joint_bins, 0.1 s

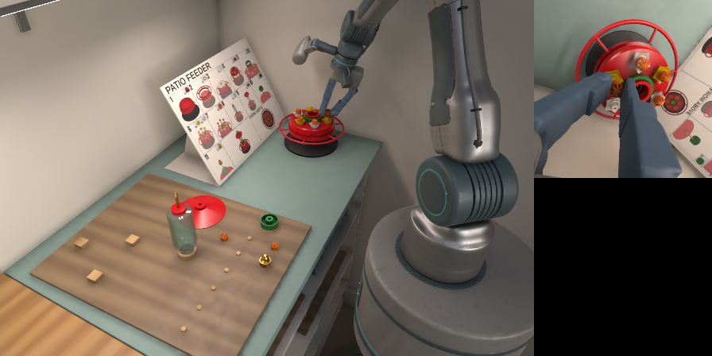R joints 49 26 107 21 42 11, 433 -370 127, 25 7 -96, 93 26 26, 16. Torso joints 180. Base. Camera 64 645 694, 39 -69 -61, -88 -48 -1

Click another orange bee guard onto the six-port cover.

128 128 128 128 128 128 41 128 128 128 128
